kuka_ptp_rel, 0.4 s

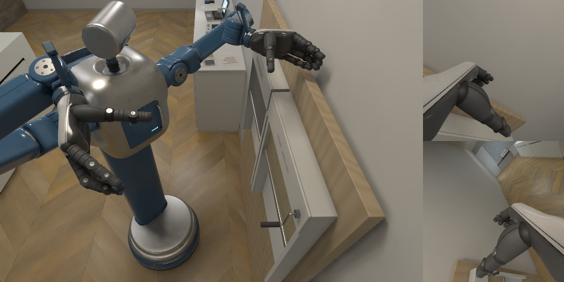R joints 133 63 -76 143 -109 98 -6, 546 -219 1866, 83 52 -20, 47 -85 -24, 136, tips 21 -15 175, 30 148 177, 6 149 178, -18 150 173, -40 147 146. L joints 7 100 31 142 48 -66 154, 605 346 1853, 84 -52 -15, -54 -84 -9, 136, tips 21 15 175, 30 -148 177, 6 -149 178, -18 -150 173, -40 -147 146. Torso joints 733. Camera 904 -344 2265, -46 48 -74, 72 69 0

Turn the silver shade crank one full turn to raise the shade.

R: PTP_REL {A1 0.03, A2 -0.06, A3 0.01, A4 -0.03, A5 0.09, A6 0.07, A7 0.00}
R: GRIP(120.4)
R: SET_thumb({thumb_x 67.9, thumb_y 59.2, thumb_z -8.9})
R: SET_index({index_x 3.5, index_y 30.8, index_z -17.1})
R: SET_middle({middle_x 0.0, middle_y 22.5, middle_z -4.5})
R: SET_ring({ring_x -1.0, ring_y 11.5, ring_z -4.0})
R: SET_little({little_x -2.0, little_y 3.5, little_z -2.5})
L: PTP_REL {A1 0.02, A2 -0.01, A3 -0.01, A4 -0.02, A5 0.07, A6 -0.05, A7 -0.05}
